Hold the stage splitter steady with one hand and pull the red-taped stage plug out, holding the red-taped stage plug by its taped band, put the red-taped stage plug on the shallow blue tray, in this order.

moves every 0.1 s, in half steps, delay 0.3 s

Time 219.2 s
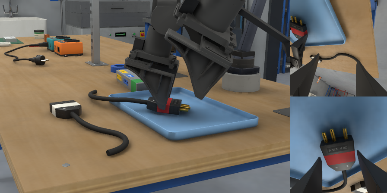C514 R514552457479598500486497401071 L525534410452582531479524405075

hold
hold
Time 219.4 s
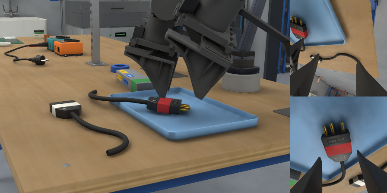C514 R514544456478598497486493401071 L525534410452582531479524405075

R506484499496500499500
hold
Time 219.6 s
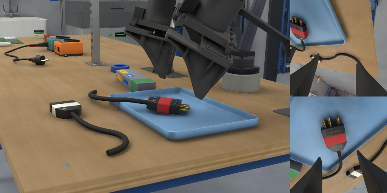C514 R514536456478597491486488402071 L525534410452582531479524405075

hold
hold
